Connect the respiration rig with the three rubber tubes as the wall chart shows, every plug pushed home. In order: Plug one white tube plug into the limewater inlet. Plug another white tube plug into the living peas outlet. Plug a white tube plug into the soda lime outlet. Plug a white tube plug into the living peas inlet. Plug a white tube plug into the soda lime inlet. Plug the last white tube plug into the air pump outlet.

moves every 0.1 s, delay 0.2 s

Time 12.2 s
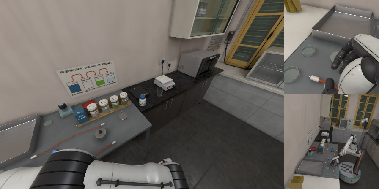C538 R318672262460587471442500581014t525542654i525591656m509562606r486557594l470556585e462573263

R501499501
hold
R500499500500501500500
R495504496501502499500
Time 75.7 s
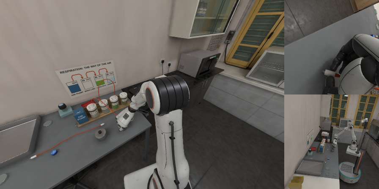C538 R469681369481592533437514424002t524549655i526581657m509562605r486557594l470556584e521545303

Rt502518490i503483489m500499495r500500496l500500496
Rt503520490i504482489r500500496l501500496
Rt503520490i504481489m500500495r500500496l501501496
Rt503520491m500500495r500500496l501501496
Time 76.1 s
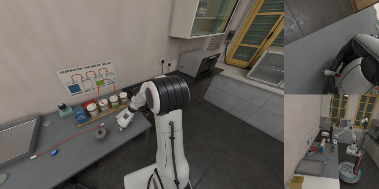C538 R469681369481592533437514424000t524551653i526579655m509561601r486557590l470556581e521545303

Ri504482490r500501496
Rm500500496r500501496l500501497
R501498499500501501500m500500496r499501496l500501497
R501493500502504504500
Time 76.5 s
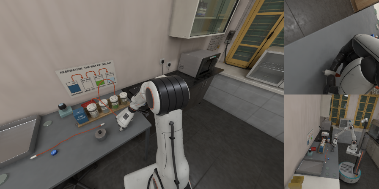C538 R469681369481592533437514424000t524551654i526579656m509561596r487557585l470557577e521545303

R501487501504506507500i504481489m500501496r499501497l500501497
R500482500505509510500
R499479501506511512500
R498478503508511512500m500502499r500502499l500501499
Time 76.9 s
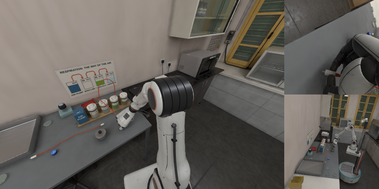C538 R468677370476590538431512429000t524551654i526579656m509562591r486558581l469558573e524543297

R496478505509511512500
R494478506510511511500
R494477508510511510500r499502499
R492475510511512510500
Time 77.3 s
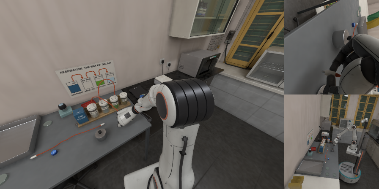C538 R466667373469579552418506443000t524551654i526579656m509564589r486560580l469559572e528540286

R490475512512511509500
R488474513512511509500
R486472515513511508500
R485470518513512507500
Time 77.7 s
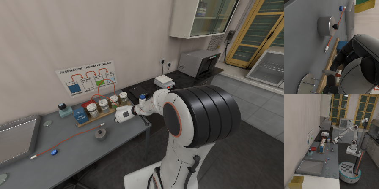C538 R463657378470567568410503457000t524551654i526579656m509564589r485561579l469560572e529538279

R483468521513512506500
R480467524512513506500
R477467527510513505500
R475472530507513504500
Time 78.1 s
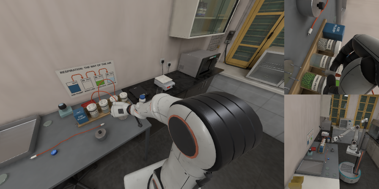C538 R456642388480549585403499477000t524551654i526579656m509564589r485561579l469560572e530538272

R473477533504513503500
R472483534501513503500
R471486535499512503500
R473490532498510502500
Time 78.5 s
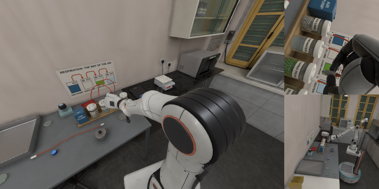C538 R446631403496542591400496498000t524551654i526579656m509564589r485561579l469560572e525539279

R477493527497508502500
R482495521498506503500
R488496515499503503500
R493497508500501502500
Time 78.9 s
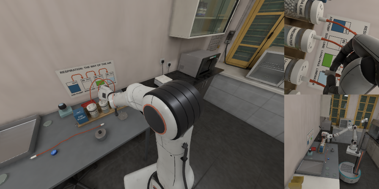C538 R437628415508546588401494512000t524551654i526579656m509564589r485561579l469560572e519540286

hold
hold
hold
hold
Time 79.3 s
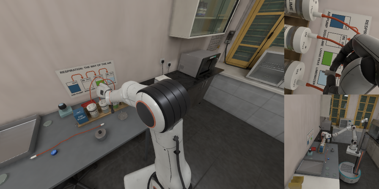C538 R434628419510548587402491516000t524551654i526579656m509564589r485561579l469560572e515542290

hold
R501506505501500500500
R501513510
R501519512501500500500
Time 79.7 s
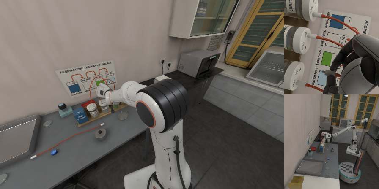C538 R433628419510547588402491516000t524551654i526579656m509564589r485561579l469560572e515542291

R500519511502500500500
R501518507
R501516503
R502512501
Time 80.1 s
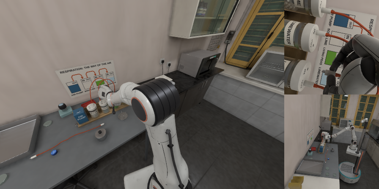C538 R433636424510546588402491516000t524551654i526579656m509564589r485561579l469560572e511545297

R502508500
hold
R501500499
hold
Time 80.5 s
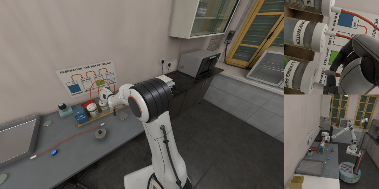C538 R433641425510546588402491516000t524551654i526579656m509564589r485561579l469560572e509546299

R501499499
hold
hold
hold
hold
R502499499
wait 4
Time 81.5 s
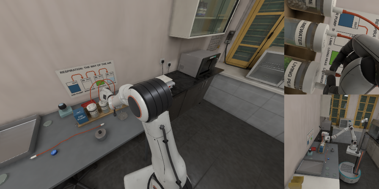C538 R434642425510546588402491516000t524551654i526579656m509564589r485561579l469560572e509546299

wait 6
R501501498499500500500
R501503498
R501504498
R502504499
R502503499
R501502500
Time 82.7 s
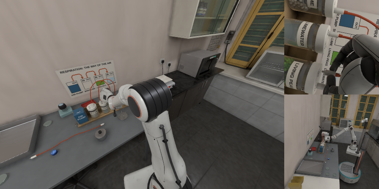C538 R434643424510547588402491516000t524551654i526579656m509564589r485561579l469560572e509547300

R501503499
R501503499
hold
hold
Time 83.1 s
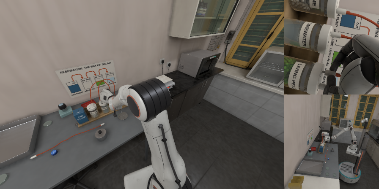C538 R433644425510546588402491516000t524551654i526579656m509564589r485561579l469560572e508547300

hold
R502502500498500501500
R503503500497501502500
R503504501496501502500
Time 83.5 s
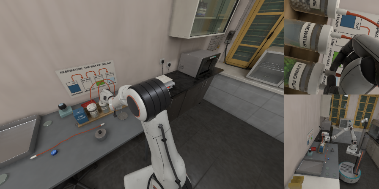C538 R433645425510547588402491516000t523551654i526579656m509564589r485561579l469560572e508547300

R502505500497500501500
hold
R502504499
hold
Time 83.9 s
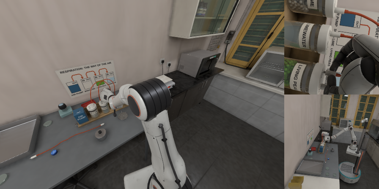C538 R434645425509551586402489517000t523551654i526579656m509564589r485561579l469560572e509547301

hold
R502506499
R502508500t506519491
hold
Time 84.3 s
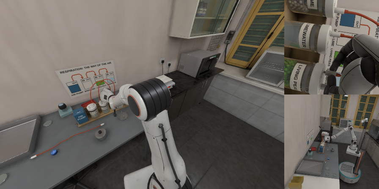C538 R434645425509550586402489516000t523551654i526579656m509564589r485561579l469560572e509547301

R502507499
hold
hold
R503509499
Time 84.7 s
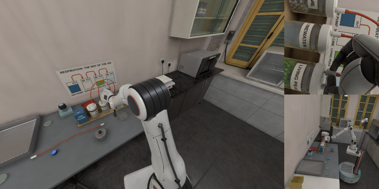C538 R433646425509550586402489516000t523551653i526579655m509564589r485561579l469560572e508547301

R503511499
hold
hold
hold
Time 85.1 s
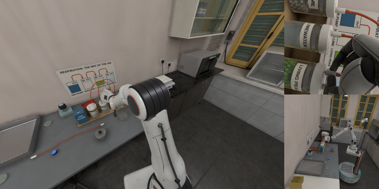C538 R434647425509550586402489516000t524551653i526579655m509564589r485561579l469560572e508547302

hold
R502504499
R501502499
R501500499
R501498499
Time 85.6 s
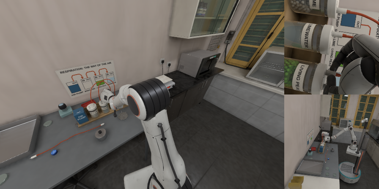C538 R434646425509551586402489517000t524551654i526579655m509564589r485561579l469560572e508547301

R501497500
hold
R501499499
R501501499
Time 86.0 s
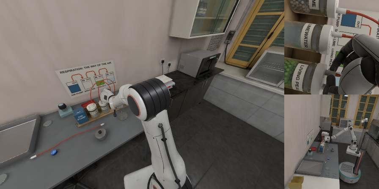C538 R434646425509551586402490517000t525551654i526579655m509564589r485561579l469560572e509547301

hold
R501501499
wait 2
Rt502510496i502490496
R501499500t501500500i500499500
Rt500499500i500501500
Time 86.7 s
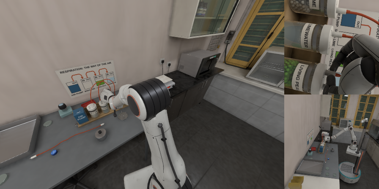C538 R434646425509551586402490516000t524551654i526579656m509564589r485561579l469560572e508547301

R503499498t500499500
R509494488499501501500t500499499i500502499
R517488476498503503500t500498499i499502499
R526481467496506506500t500492500i499508499m500498506r500497504l501498504
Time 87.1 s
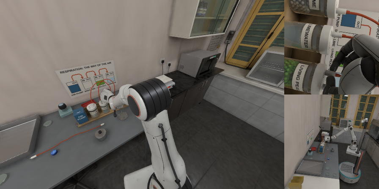C538 R434646424509551586402490517003t524549654i526582656m509564589r485561579l469560572e509547301

R529480463494509509500t500494501i499506498m500499508r501496505l500498504
R516482458493509511500i499506500m500500508r500498509l501497508
R499487453491507511500m499500509r500499506l500499505
R483491453491504510500i500500501m499499507l501500505
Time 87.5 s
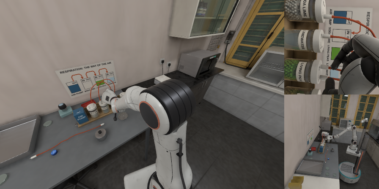C538 R443638407510559580406478528014t524542654i524592656m509563597r486558585l469557577e519540284

R475494456491502510500m500500503r500500503l501500502
R471496456491501510500m500500503r500500503l501500502
R470495457491500509500i500499500r500500503l500500502
R470495456490500509500r500500503l500500502
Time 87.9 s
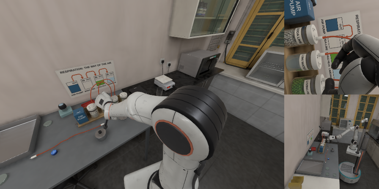C538 R435636390505568573411469534014t524542655i524592657m509562603r486557590l469557581e524538277

R471496457489500509500
R469496457489499509500l501499501
R468496459489499509500l501499501
R467499461488500509500
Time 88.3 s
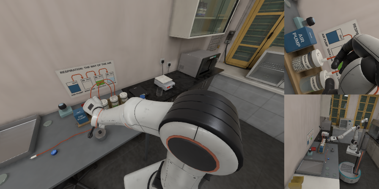C538 R419635368494579561417462540014t524542655i525592657m509562605r486557593l469556584e527538272

R465503463487500508500
R462507467486501507500
R459509470486501506500
R458513473486502506500
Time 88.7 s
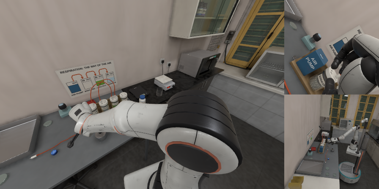C538 R405636353486586548421461547014t524542655i525592657m509562605r486557594l470555585e525538272

R457515476486503505500
R457516479486503505500
R457516480486504505500
R457516479486504506500
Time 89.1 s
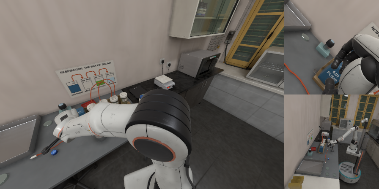C538 R384644340481594528427467560014t524542655i525592657m509562605r486557594l470555585e509541277

R457516479487504506500
R457517480487505506500
R457518480486505506500
R457518480486505506500
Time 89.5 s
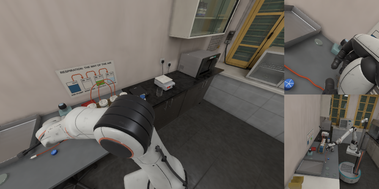C538 R364653330475596510434476571014t524542655i525592657m509562605r486557594l470555585e493547279

R458518480487506506500
R462522482487506505500
R468526486487506504500
R476526490489506503500
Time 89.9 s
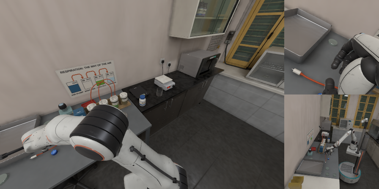C538 R346662320469595492442488580014t524542655i525592657m509562605r486557594l470555585e478557281

R484523493491505503500
R490518496493504502500
R494514499495503501500
R498507500
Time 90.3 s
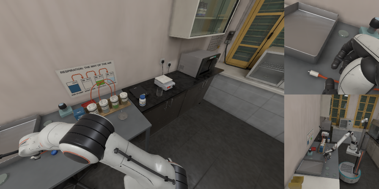C538 R337673315465592481448499586014t524542655i525592657m509562605r486557594l470555585e469565282

hold
R502497501500500501500
hold
R501499500
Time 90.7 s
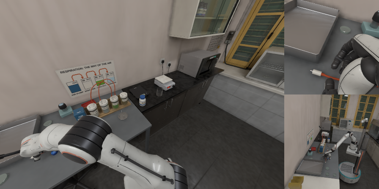C538 R336675315465591479449500586014t524542655i525592657m509562605r486557594l470555585e468567283

R499500499
R493502497500499500500
R486505496500498500500
R482509495500497500500
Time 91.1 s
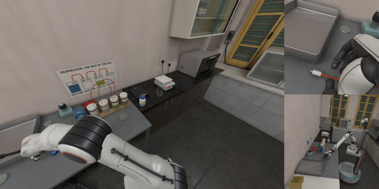C538 R335676315465591479449500586014t524542655i525592657m509562605r486557594l470555585e468567283

R481511494500497500500
R486512496500498501500
R492513498501498501500
R497511499
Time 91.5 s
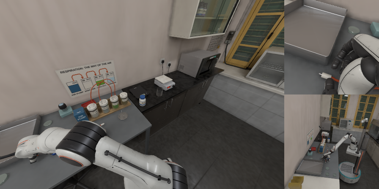C538 R328680313466591477446501584014t524542655i525592657m509562605r486557594l470555585e463574283

R500507499500500501500
R501503500
R501501500
hold
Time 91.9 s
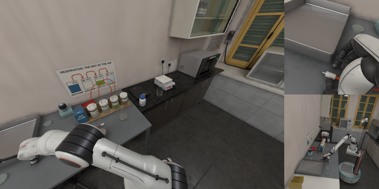C538 R326684313466591477444500583014t524542654i525592656m509562605r486557594l470555585e460577283

hold
R502501499t500504500i500495500
R503501499
R504501499
Rt500503500i501495500
hold
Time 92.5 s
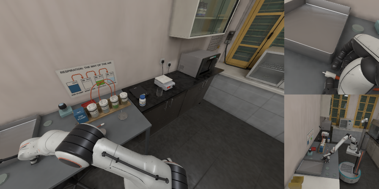C538 R326685312466591477445500583008t525545654i525587656m509562605r486557594l470555585e460577283

Ri500495500
Rt499503500i500495500
hold
Rt499503500i500495500
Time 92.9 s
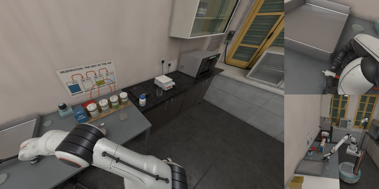C538 R327685312466591477445500583004t525547654i526583656m509562605r486557594l470555585e460577283

Rt500502499i501497498
Rt501510496i502490495m500500497r500500497l500500497
Rt502517492i503484490m500500495r500500496l501500496
Rt502519490i503482489r500500496l501501496
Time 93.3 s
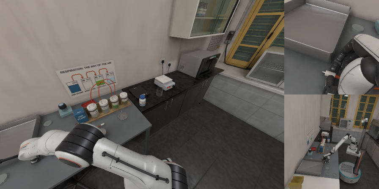C538 R327685312466591477445500583000t525549654i526580656m509562605r486557594l470555584e460577283

Rt502520491i504482490m500500495r500500496l501501496
Rm500500496r500500496l501501496
Rm500500496r500501496
R501501499t503520490m500500496r500501496l500501497
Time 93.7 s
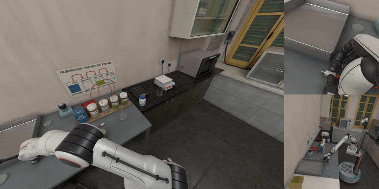C538 R327685312466591477445500583000t525551654i527578655m509562598r486557588l470557579e460577283

hold
Rm500500496r500501496l500501497
R502493501502502499500m500500496r500501496l500501497
R504479502506505498500
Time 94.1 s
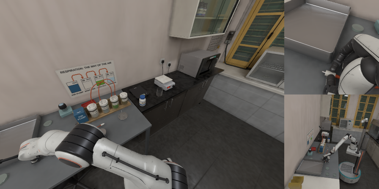C538 R327685312466591477445500583000t525551654i526578655m509562594r486558584l470558576e460577283

R507465504510507497500m500502498r499502498l500501498
R514460507513509496500
R519461510515511496500
R523465511516511497500
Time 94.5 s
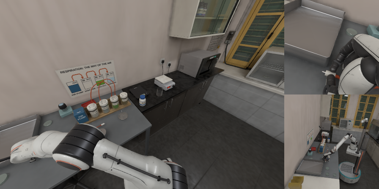C538 R328678314467593486450495586000t525551654i526578656m509563590r486559580l469559573e462574281

R525470512517511498500
R527471513518511498500
R527474512518510499500
R526476512518509500500
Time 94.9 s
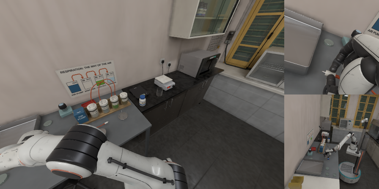C538 R338663320471595513464477590000t525551654i526578656m509564590r486560580l469559572e467566275

R525476511518507501500
R526476512519507501500
R526478512519506501500
R525479511519504502500
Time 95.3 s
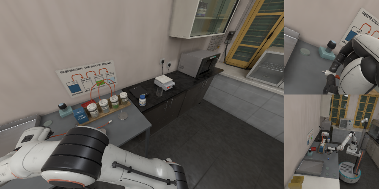C538 R349652327473587540475453585000t525551654i526578656m509564590r486560580l469559572e471562271

R526478513520503502500
R528477514520502501500
R531478516520501499500
R535476519519500497500
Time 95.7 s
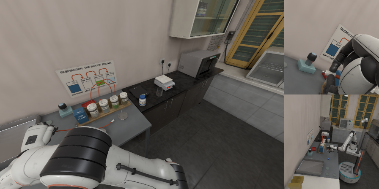C538 R361641334473570567482428567000t525551654i526578656m509564590r486560580l469559572e475559269

R538476522518499494500
R541475524517499490500
R541476525515500488500
R541477526513501486500
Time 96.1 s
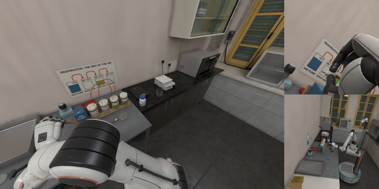C538 R376630343475551582475414545000t525551654i526578656m509564590r486560580l469559572e483553272

R542478526512503485500
R543478526511504485500
R543478526511504485500
R543479526511504485500
